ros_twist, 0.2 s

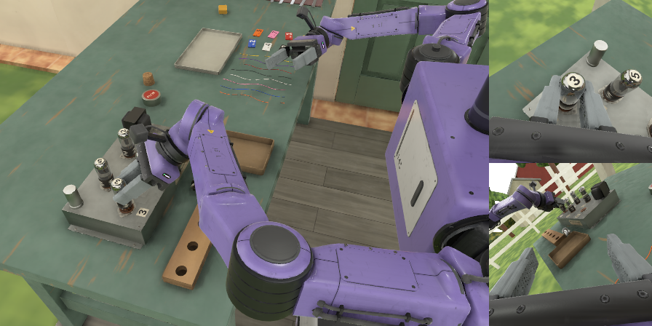R 376 -417 124, 61 79 -7, 71 -58 -41, 94. L 657 48 106, 73 36 -57, 44 -90 0, 28. Camera 351 507 697, 10 -69 -72, -99 -14 0

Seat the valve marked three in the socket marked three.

right_twist: {linear: {x: 0.000, y: 0.000, z: 0.000}, angular: {x: 0.00, y: 0.00, z: 0.00}}
right_gripper: {position: 0.094}
left_twist: {linear: {x: -0.002, y: -0.001, z: -0.016}, angular: {x: 0.00, y: 0.00, z: 0.00}}
left_gripper: {position: 0.019}
